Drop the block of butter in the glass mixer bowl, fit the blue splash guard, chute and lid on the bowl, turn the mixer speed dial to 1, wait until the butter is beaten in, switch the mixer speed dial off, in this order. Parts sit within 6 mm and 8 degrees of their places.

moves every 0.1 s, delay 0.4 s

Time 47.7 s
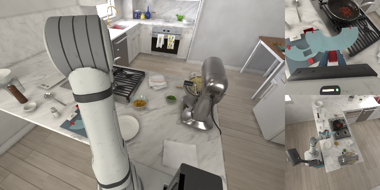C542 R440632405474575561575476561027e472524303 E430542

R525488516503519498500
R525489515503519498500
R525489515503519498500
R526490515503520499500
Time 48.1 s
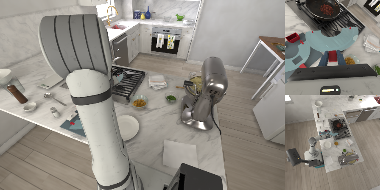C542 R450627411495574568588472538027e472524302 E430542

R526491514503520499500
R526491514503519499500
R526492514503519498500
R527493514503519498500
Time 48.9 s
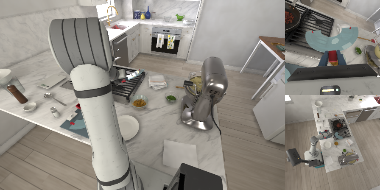C542 R471620423535568564593468483027e470527311 E430542

R527495512504519499500
R527495511504519499500
R526496511504519498500
R526497511504519498500
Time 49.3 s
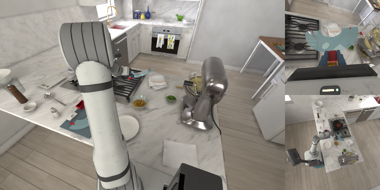C542 R483619428552566554584469456027e469530318 E430542

R526497511504519499500
R526497510505519499500
R526497510505519499500
R526498510505519499500
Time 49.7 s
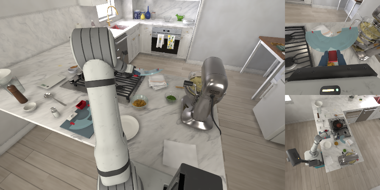C542 R494617433567563541568470433027e469535327 E430542

R525498509505518499500
R525498508505518498500
R525498508506518498500
R525500509506519499500
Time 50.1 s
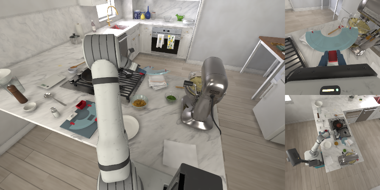C542 R503616436575560527550475417027e471542337 E430542

R524500508506519499500
R523500507506518499500
R523500507507518499500
R524500507507518499500
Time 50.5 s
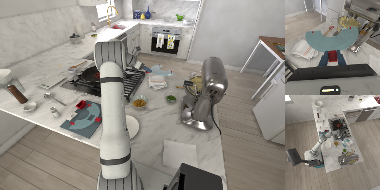C542 R515616440581558507522482404027e473550347 E430542

R525501507508518499500
R527501505508517499500
R536501498507513500500
R543501492505509500500
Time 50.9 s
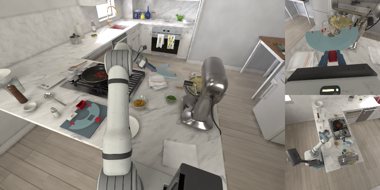C542 R525617443581558491495491400027e478561356 E430542

R539500489503505499500
R528499490501502499500
R513499494
hold
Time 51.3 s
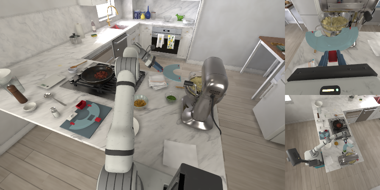C542 R538617443579559483479499402027e485568361 E430542

hold
hold
hold
hold
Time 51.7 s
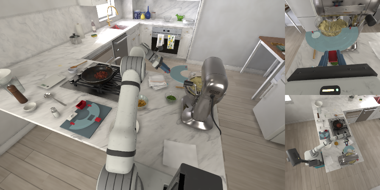C542 R546617440579559482477501403027e489567360 E430542

hold
hold
R502500500
R512500498500501500500
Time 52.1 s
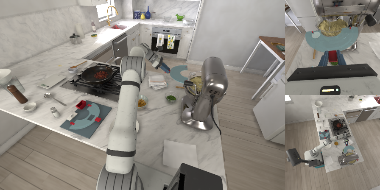C542 R546617440579559482477501403027e489567360 E430542

R523500495500503500500
R533500493500504500500
R538500492500504500500
R540500492500504500500
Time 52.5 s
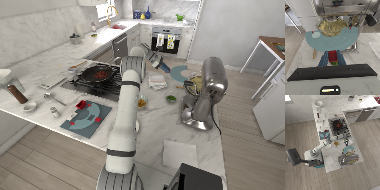C542 R547617440578559482477501403027e490567360 E430542

R540500492500505500500
R539500492500505499500
R536501493500504499500
R527506494
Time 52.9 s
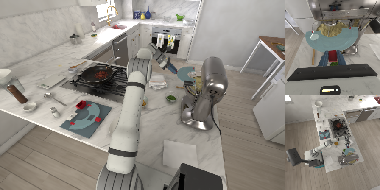C542 R564618437576560476470500405027e497570360 E430542

R517510496500501500500
R507512499
R502510500
R500505499
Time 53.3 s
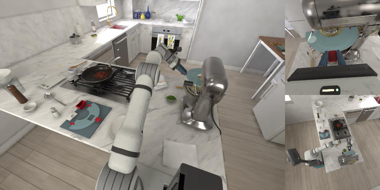C542 R577619434575560473466501406027e505576361 E430542

R499503499
hold
hold
R500500500500500500500
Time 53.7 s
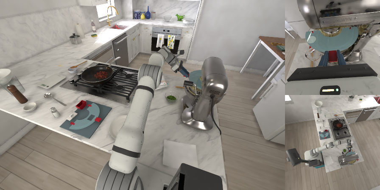C542 R579622434576559473465501406027e506577362 E430542

hold
hold
hold
hold
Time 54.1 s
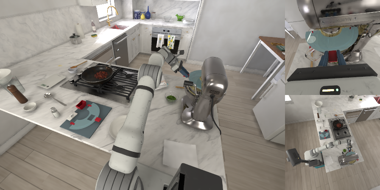C542 R579622434576559473465501406027e506577362 E430542

hold
hold
hold
R500500500500500500514
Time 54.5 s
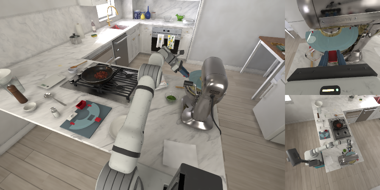C542 R579622434576559473465501406027e506577362 E430542

hold
hold
hold
hold
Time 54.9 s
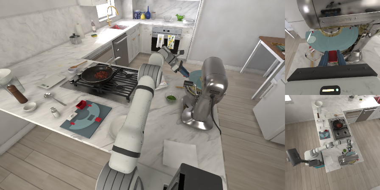C542 R579622434576559473465501406028e506577362 E430542

hold
R498499501500500500520
R491497503500501501500
R482495506
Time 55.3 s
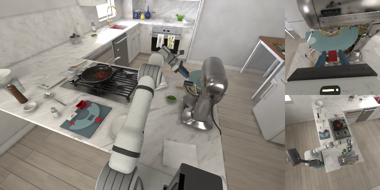C542 R579622434576559473465501406041e506577362 E430542

R476491509
R474488510
R478489508
R485492505
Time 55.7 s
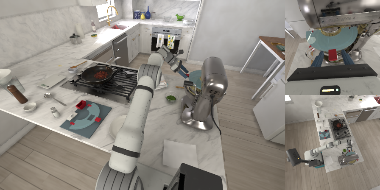C542 R575621435575560472465501406061e505577362 E430542

R493496503
hold
hold
hold
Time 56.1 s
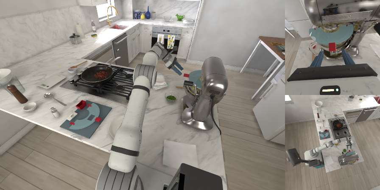C542 R566617438575560472465501406061e500579364 E430542

hold
R495499500497496501489
R490499501495491501500
R483498501494486501500
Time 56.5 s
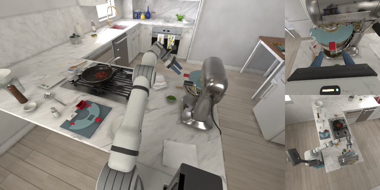C542 R566617439575560472465501406061e500579364 E430542

R480499500493484502500
R478499499492483502500
R478500500492482502500
R476500500493481503500
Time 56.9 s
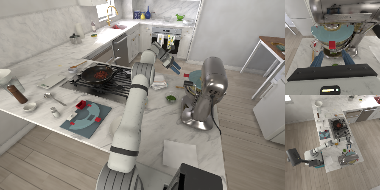C542 R561616439578559479479494403050e497572362 E430542

R476501499494482503500
R476501499495482502500
R476501499495481502500
R475501499495481503500
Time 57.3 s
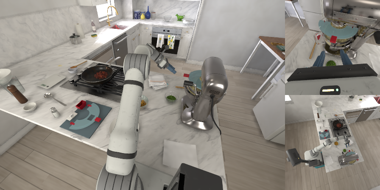C542 R553617439580559491501484401050e492560355 E430542

R474501498495481503500
R474502498496481502500
R474503497496481502500
R474503496496481502500
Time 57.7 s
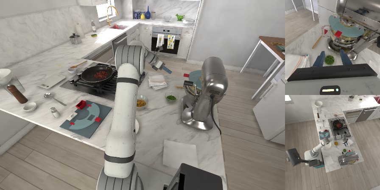C542 R541617438578562510531476408050e487550346 E430542

R474503496496481502500
R472504496497481502500
R471504495497481503500
R472504494497481503500
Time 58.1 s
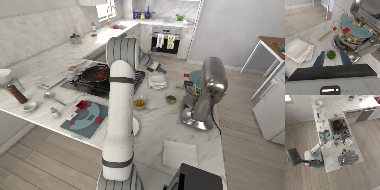C542 R532618437572564526553473420050e484542338 E430542

R472504493497481502500
R471506493498481502500
R470506492498481502500
R470506491498480502500
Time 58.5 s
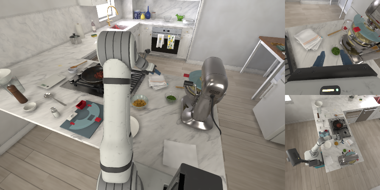C542 R520620435561568541573471438050e481535329 E430542

R470506491498480502500
R470507490498481502500
R469507489499481503500
R468508488499480503500
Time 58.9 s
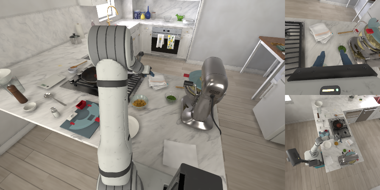C542 R508622432546570554588471462050e480531321 E430542

R468508487499480503500
R468508487499480502500
R468509486499481503500
R468510484500481503500
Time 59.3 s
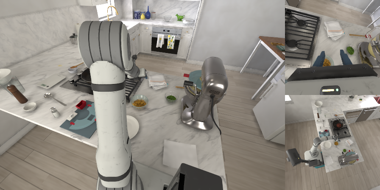C542 R493625427525572564596474492050e479528315 E430542

R468510483500481503500
R467511482500480503500
R466511482500480504500
R466512481500481505500
